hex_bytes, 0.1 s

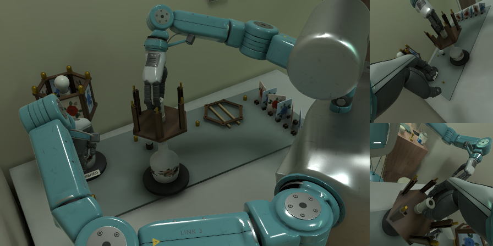R -102 619 920, 0 100 -1, -29 -1 -96, 28, tips 15 25 124, 24 68 126, 6 69 125. L -257 615 693, 0 100 0, -2 0 -100, 34, tips 15 -22 124, 24 -71 125, 7 -71 125. Base. Camera 927, -3 60 80, 100 5 0

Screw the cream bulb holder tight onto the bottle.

80080080080280181FC6780181A8008008008008007E9800800800800800800800A59800800800800800800800800800800800800
